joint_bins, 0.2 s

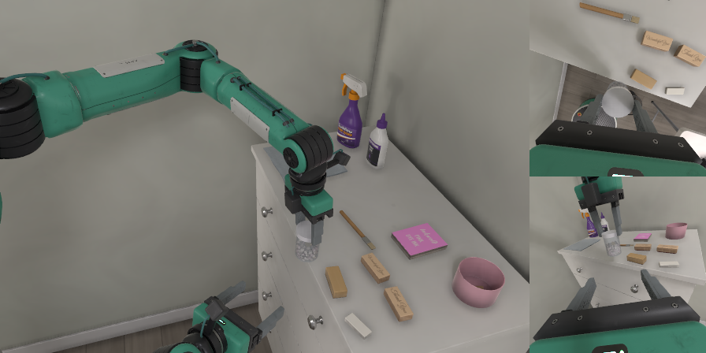R joints 62 -1 -96 77 -163 3 -133, 530 332 1032, 17 96 -22, 98 -18 0, 84. L joints 80 75 -86 99 82 -84 80, 550 511 1077, 4 6 -100, 82 -57 0, 55. Torso joints 785. Camera 784 -104 1715, -38 70 -61, 88 48 0

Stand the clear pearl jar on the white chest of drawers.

128 129 128 129 128 128 128 195 125 136 132 112 131 131 104 105 128
